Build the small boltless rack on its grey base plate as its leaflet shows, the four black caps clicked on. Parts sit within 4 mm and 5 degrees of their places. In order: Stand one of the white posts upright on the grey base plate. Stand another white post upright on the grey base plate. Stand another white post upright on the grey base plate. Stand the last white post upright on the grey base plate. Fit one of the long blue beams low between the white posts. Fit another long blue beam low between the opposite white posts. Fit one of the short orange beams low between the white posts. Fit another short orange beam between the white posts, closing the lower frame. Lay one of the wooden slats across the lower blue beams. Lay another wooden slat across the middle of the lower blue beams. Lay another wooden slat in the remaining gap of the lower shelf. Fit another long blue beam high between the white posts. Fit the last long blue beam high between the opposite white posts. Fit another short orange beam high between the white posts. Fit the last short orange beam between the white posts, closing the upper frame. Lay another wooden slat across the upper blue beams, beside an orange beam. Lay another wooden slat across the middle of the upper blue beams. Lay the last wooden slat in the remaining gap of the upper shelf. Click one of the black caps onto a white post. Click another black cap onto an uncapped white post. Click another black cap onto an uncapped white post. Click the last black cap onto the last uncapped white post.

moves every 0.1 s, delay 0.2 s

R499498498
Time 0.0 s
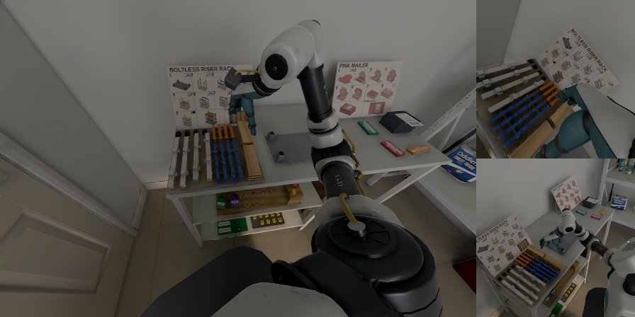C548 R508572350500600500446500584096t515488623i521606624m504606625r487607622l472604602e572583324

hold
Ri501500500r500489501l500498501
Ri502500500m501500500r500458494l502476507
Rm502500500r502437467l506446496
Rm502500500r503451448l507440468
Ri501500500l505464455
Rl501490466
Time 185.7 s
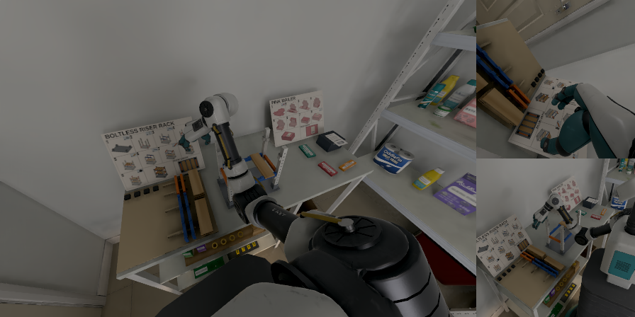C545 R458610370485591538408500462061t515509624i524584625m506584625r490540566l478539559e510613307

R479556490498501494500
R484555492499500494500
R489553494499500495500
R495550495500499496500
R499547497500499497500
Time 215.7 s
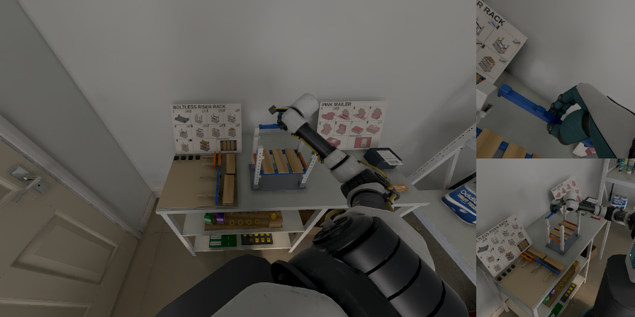C545 R554609412499598520496480598007t515536624i523558626m507558625r490543556l478542551e590592309

R501499495501498502500
R500498495500497501500
R500498494500496500500
R498498495
R497498496500498500500
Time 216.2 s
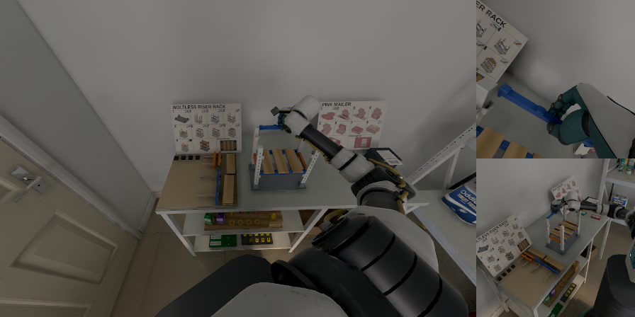C545 R554610410496598521494479598007t515536624i523558626m507558625r490543556l478542551e596586306

R495498496
R495499497500499500500
R496499496
R498499495500501500500
R499498494
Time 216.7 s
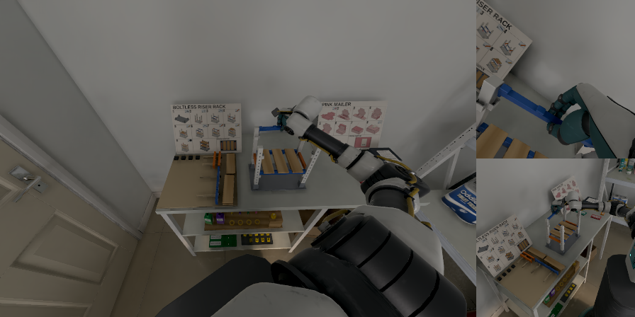C545 R553610409496598521491479597007t514536624i523558626m507558625r490543556l478542551e598584306

R499498493500502500500
R499499493500502500500
R500499494500503500500
R500499495500503500500t503515495
R500499496500504500500
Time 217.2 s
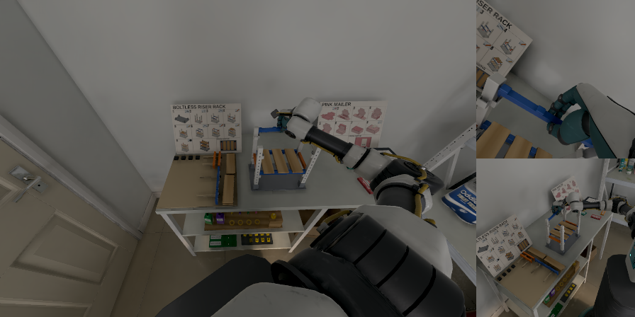C545 R553610406496598521494479597007t514536624i523558626m507558625r490543556l478542551e602576304

R500498497
hold
hold
hold
hold
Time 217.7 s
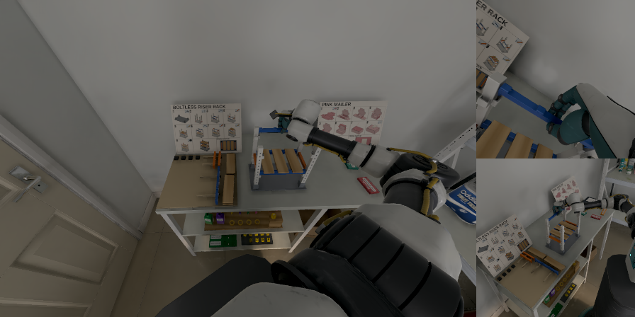C545 R554610405497598521498479598007t515536624i523558626m507558625r490543556l478542551e603573304

hold
R498498499
hold
hold
hold
R499495503501500500500
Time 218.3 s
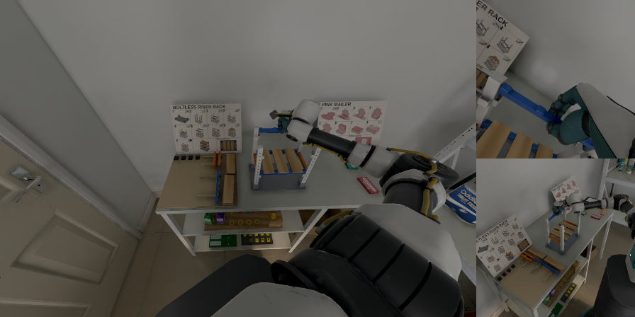C545 R554610405497598521498479598007t515536624i523558626m507558625r490543556l478542551e603573304

R499493507502500501500
R498491510502500501500
R498491511502500501500
R497490511502500501500
R496490510502500501500
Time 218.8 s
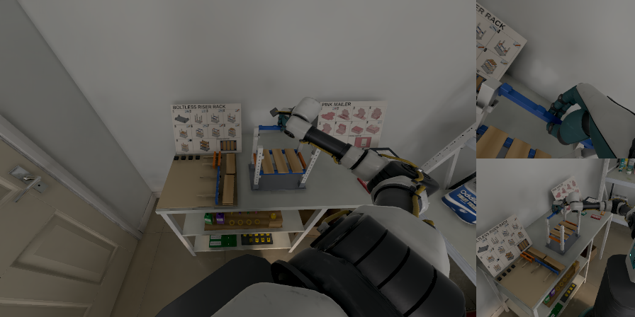C545 R553608409495597524498476597007t515536624i523558626m507558625r490543556l478542551e598584306

R495488511502500500500
R493486513502500500500
R490483515502499500500
R488482515
R491487510
